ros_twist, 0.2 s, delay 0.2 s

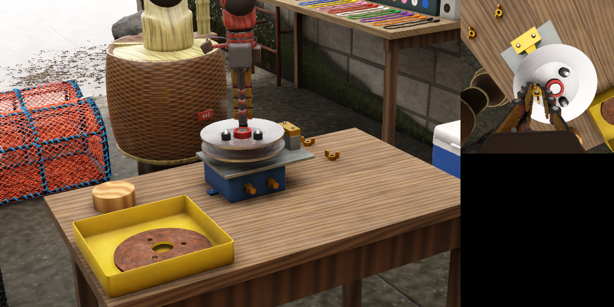R 614 -205 174, 0 0 -100, 72 -69 0, 18. Base. Camera 1846 -1271 727, -71 59 -37, 65 76 -4

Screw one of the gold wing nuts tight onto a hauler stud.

twist: {linear: {x: -0.002, y: -0.001, z: -0.001}, angular: {x: 0.02, y: 0.01, z: -2.12}}
gripper: {position: 0.000}
cmd_vel: {linear: {x: 0.000, y: 0.000}, angular: {z: 0.00}}
